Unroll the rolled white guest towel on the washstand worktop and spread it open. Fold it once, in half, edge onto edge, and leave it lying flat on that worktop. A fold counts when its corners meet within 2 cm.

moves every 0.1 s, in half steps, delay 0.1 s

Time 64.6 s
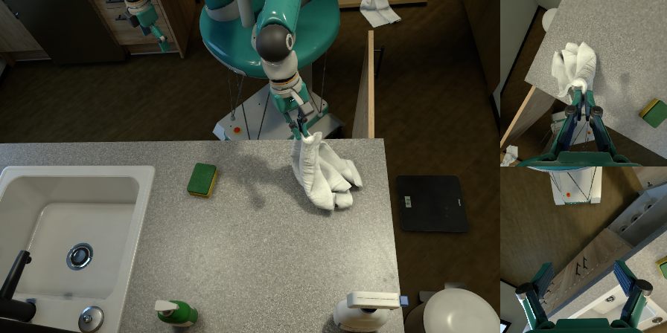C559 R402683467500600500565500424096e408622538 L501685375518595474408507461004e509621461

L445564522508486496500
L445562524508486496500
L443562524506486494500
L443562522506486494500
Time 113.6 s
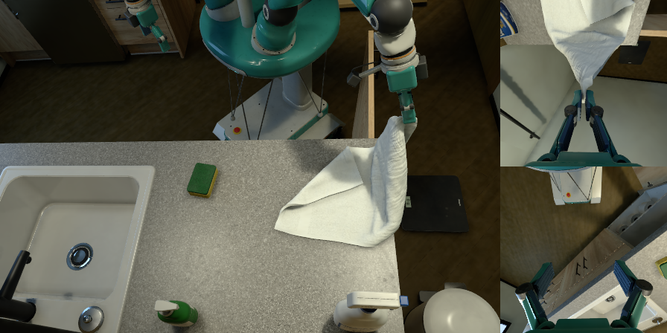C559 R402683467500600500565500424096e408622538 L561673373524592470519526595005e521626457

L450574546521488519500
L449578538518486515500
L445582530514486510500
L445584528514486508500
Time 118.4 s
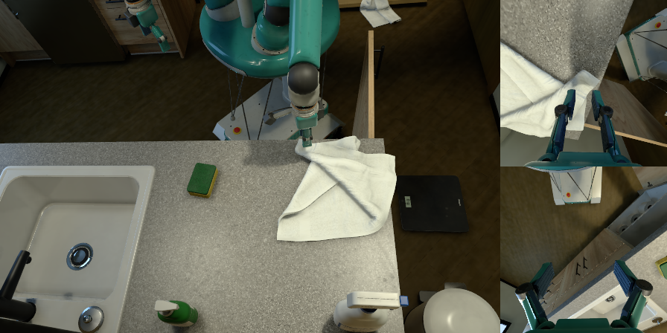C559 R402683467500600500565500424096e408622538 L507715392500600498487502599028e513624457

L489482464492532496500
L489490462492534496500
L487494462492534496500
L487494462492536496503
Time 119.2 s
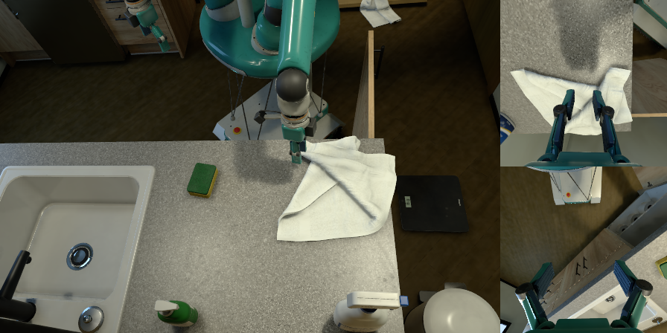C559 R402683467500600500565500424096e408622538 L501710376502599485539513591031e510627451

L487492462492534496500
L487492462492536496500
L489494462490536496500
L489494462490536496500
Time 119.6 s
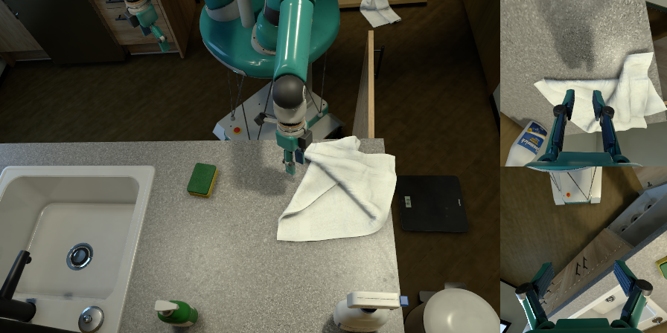C559 R402683467500600500565500424096e408622538 L498709367501598479562516577031e508630447

L487496462490534494500
L487502460490534492500
L487508458490534492500
L487510458488534490500
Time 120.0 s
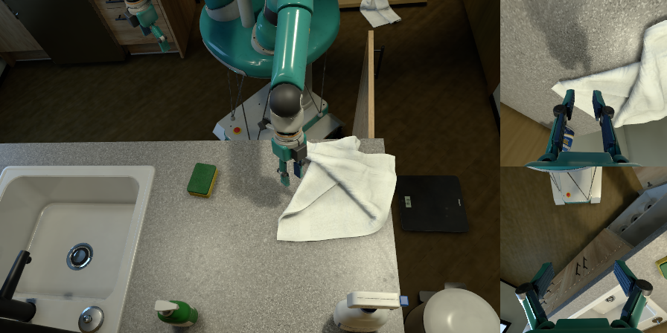C559 R402683467500600500565500424096e408622538 L496710358499596472581517556031e507633443

L487512458488532488500
L485514458488532488500
L487514456488532488500
L487514456488532488500
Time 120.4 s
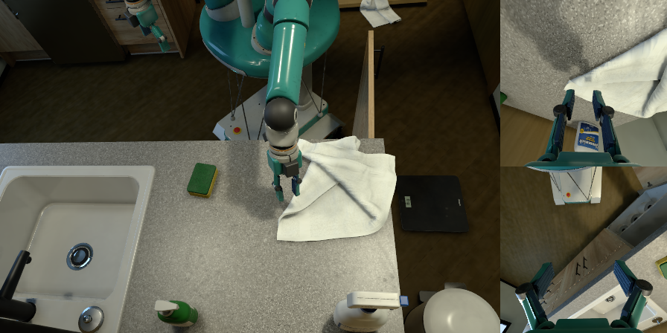C559 R402683467500600500565500424096e408622538 L492713348500594465594513533031e504638438

L487514458488534488500
L487514458488534490500
L487512460488530490500
L489510462490528490500
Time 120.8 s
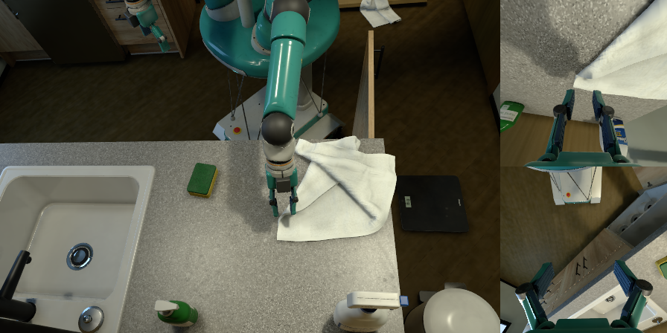C559 R402683467500600500565500424096e408622538 L489717338498590457600506507031e502645433

L491508472492522492500
L497504482494514494500
L498500492
hold
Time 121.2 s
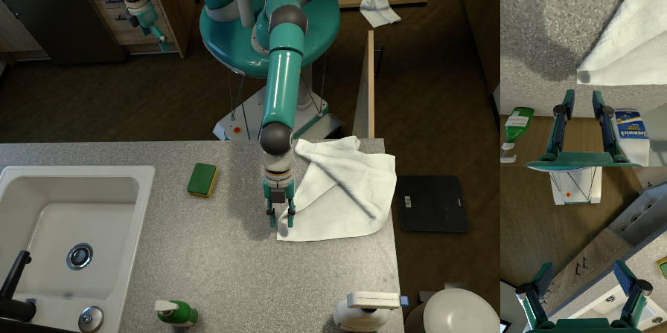C559 R402683467500600500565500424096e408622538 L488719333497588453600500492031e500650429

hold
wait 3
L502496500
hold
hold
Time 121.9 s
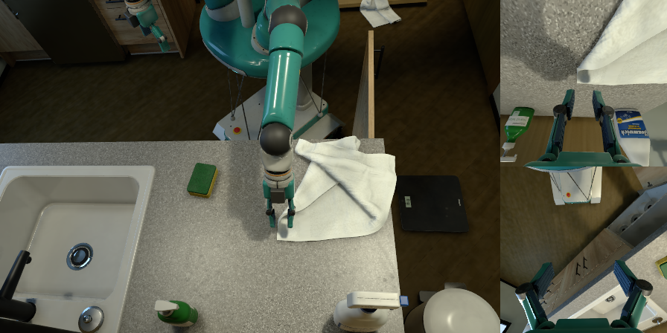C559 R402683467500600500565500424096e408622538 L488719333497588453600500493031e500650429

hold
L500504500
L500512498
L500522496
L498528494
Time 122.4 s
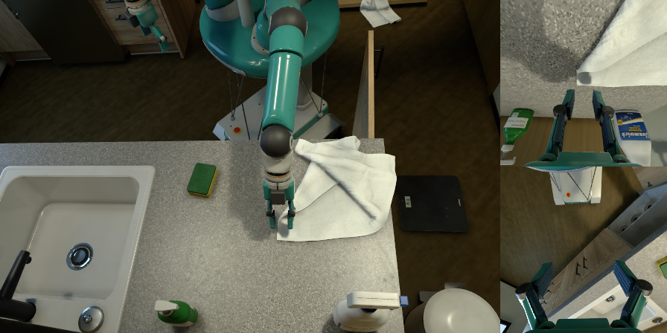C559 R402683467500600500565500424096e408622538 L488721332497588453600500493031e500651429

L498532494
L500530494
L500524496
L498514496
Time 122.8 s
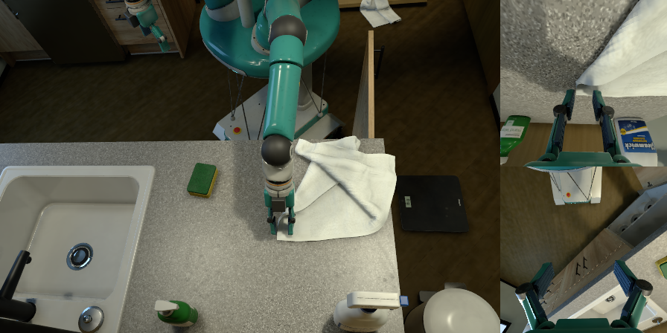C559 R402683467500600500565500424096e408622538 L487728331497588453600500493031e500655426

L498506498
hold
hold
L500500502500502500490
L500500502500502500490
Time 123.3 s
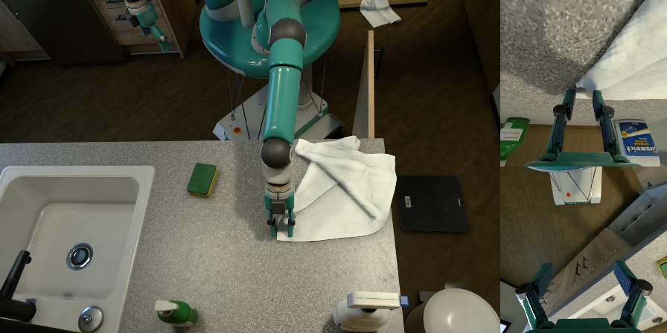C559 R402683467500600500565500424096e408622538 L487729330497588453600500493031e499656426

L500500500500500502490
L500500500500500502490
L500500500500500500500
hold
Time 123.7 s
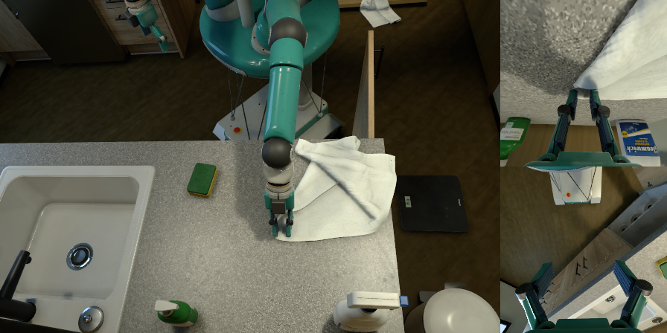C559 R402683467500600500565500424096e408622538 L487729330496588453600500492021e500656426

hold
hold
L500500502500500500493
L500500502500500500493
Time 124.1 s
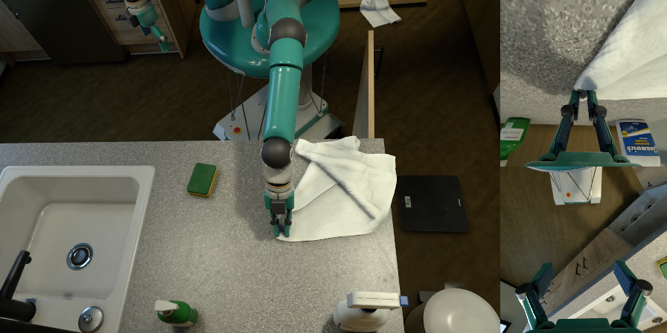C559 R402683467500600500565500424096e408622538 L487729330496588453600500492014e499656426

hold
hold
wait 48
L502500502
L502500504
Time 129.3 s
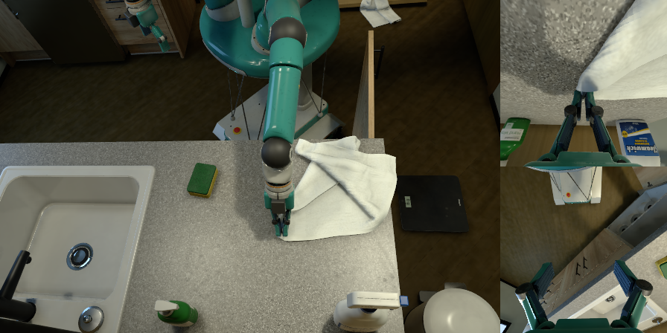C559 R402683467500600500565500424096e408622538 L487730331497588453600500492006e500656426

hold
hold
hold
L488490502500500504500
L474480501500502506500
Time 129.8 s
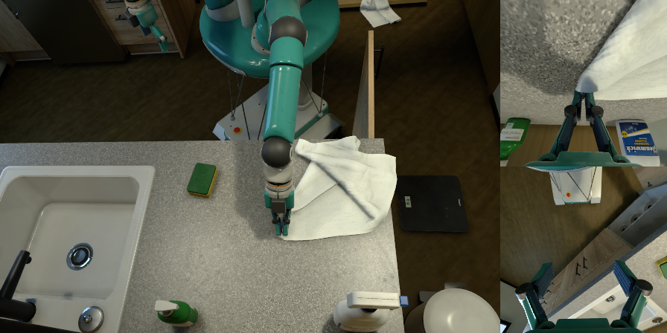C559 R402683467500600500565500424096e408622538 L487730331497588453600500492006e500656426

L452472500498504508500
L432470502496504510500
L416478503496506510500
L408488501496508508500
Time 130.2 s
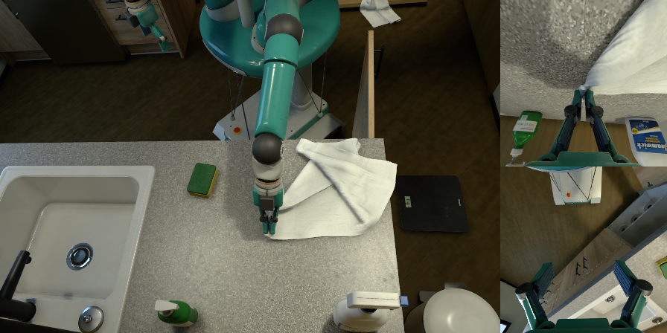C559 R402683467500600500565500424096e408622538 L477725331490587452599505490005e497654427

L410500501496508508500
L418506501496506508500
L430512504496504504500
L442514502496504502500
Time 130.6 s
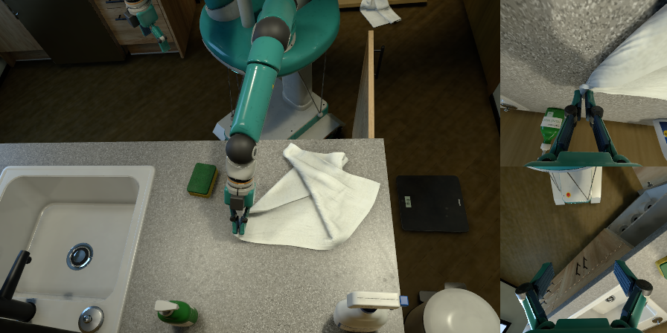C559 R401683467500600500565500424096e408622538 L457725332483585450598510484005e489655426

L458512501
L474506501498502502500
L490500502
hold
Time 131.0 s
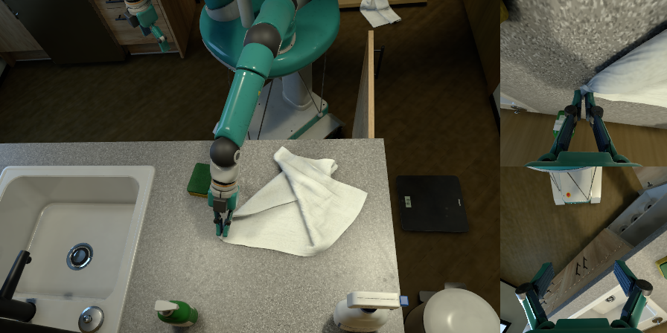C559 R401683467500600500565500424096e408622538 L447728332481584449598511482005e484658426

L500496500
hold
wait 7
L500494500500500500512
L500492500
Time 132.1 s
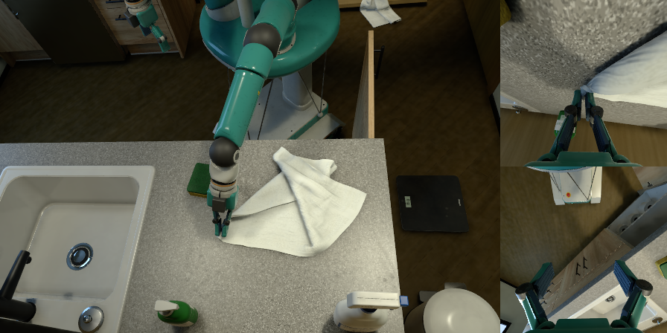C559 R402683467500600500565500424096e408622538 L447728332481584448598511482005e484658426

L500492502500500500521
L502492502
L502490502
L502478504
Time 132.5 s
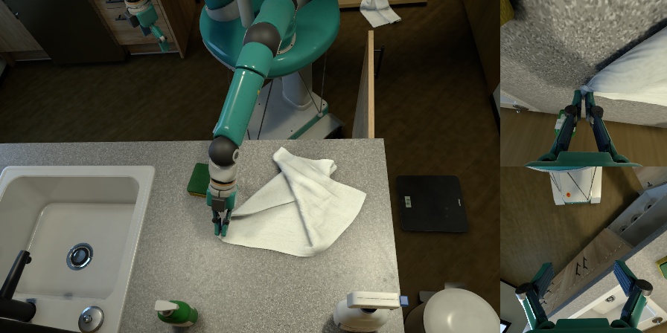C559 R402683467500600500565500424096e408622538 L447727332481584448598511482005e484657426

L502464508
L514446512502496500500
L531434517504490500500
L557444522506480500500
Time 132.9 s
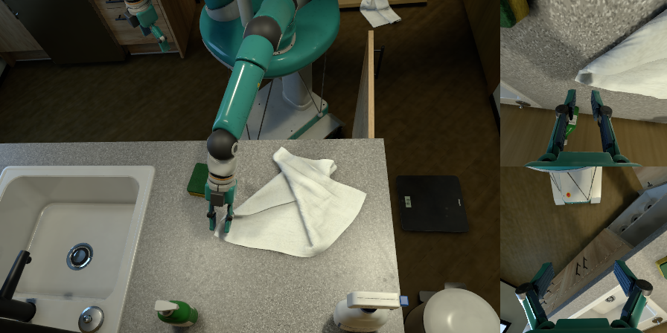C559 R401683467500600500565500424096e408622538 L448720333482584449598511483026e485653428

L581460525508474498500
L597470523510468498500
L603474523510466498504
L607478525510466498500
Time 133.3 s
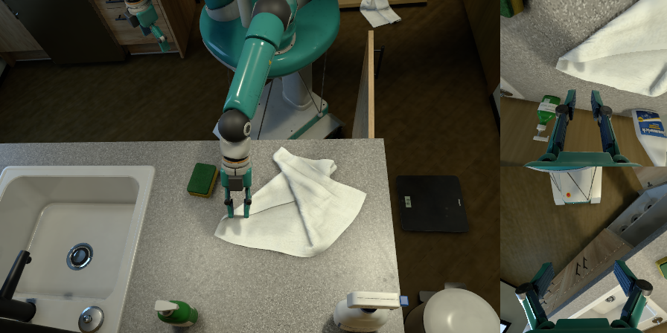C559 R402683467500600500565500424096e408622538 L464710338492587451599511502026e492644433

L605478525510464498505
L605480525510464498500
L603484523510464498500
L601494523510464498500
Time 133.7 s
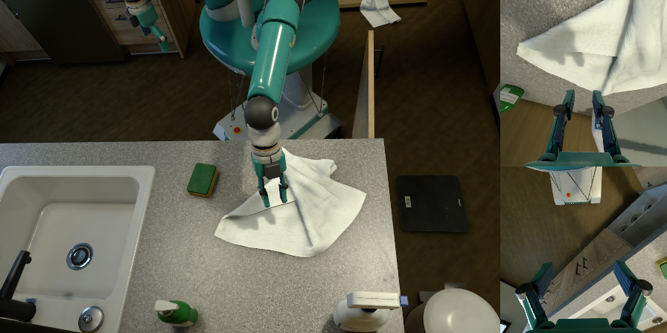C559 R402683467500600500565500424096e408622538 L488706344505590457595509529031e500638438

L597506521508464498500
L595518519508464498500
L593526519506462498500
L591530519506462498500
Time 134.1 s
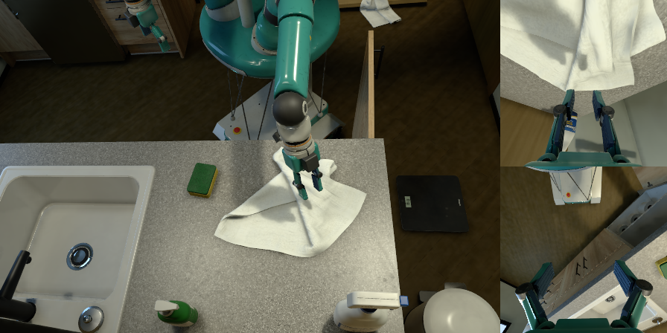C559 R402683467500600500565500424096e408622538 L509707348516593466584506555031e506638438

L591530521506464498500
L587530521506464498500
L579528519504466498500
L560518512504476498500
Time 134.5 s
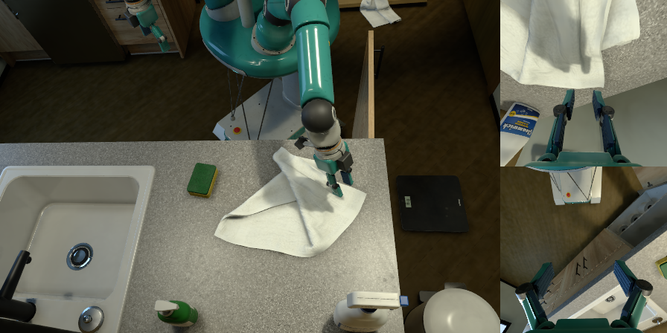C559 R402683467500600500565500424096e408622538 L529714353525594476565502576031e512642437

L540510509502484500500
L520504505
hold
L500498500502500498500
